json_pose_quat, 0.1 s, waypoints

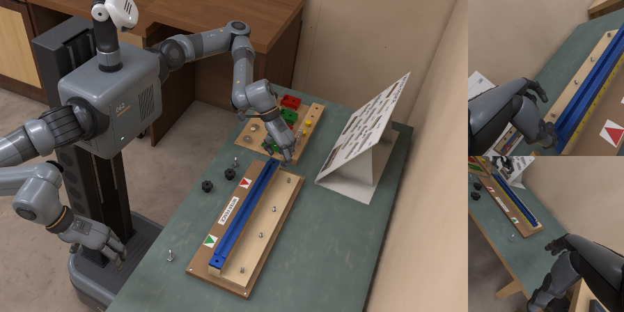R 338 -420 182, 0 0 -100, 91 42 0, 96, tips 17 -13 122, 29 106 123, 6 107 125, -18 107 121. L 535 185 105, 6 0 -100, -96 28 -5, 25, tips 17 -18 111, 26 -76 113, 6 -43 75, -13 -41 66. Camera 907 -858 1179, -32 64 -70, 86 50 6
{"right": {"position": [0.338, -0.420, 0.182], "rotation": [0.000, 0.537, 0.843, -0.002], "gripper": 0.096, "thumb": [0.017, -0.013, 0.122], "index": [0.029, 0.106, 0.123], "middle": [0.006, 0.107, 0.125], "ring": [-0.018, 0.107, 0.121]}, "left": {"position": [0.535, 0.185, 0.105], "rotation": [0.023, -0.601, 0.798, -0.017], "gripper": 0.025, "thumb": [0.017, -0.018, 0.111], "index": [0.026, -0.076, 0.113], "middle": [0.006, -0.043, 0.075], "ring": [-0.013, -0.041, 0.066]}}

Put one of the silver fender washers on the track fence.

{"right": {"position": [0.338, -0.421, 0.182], "index": [0.029, 0.106, 0.124]}, "left": {"position": [0.538, 0.206, 0.105], "rotation": [0.027, -0.565, 0.824, -0.017], "gripper": 0.026, "thumb": [0.017, -0.017, 0.107], "index": [0.026, -0.077, 0.108], "middle": [0.006, -0.044, 0.075], "ring": [-0.013, -0.041, 0.067]}}
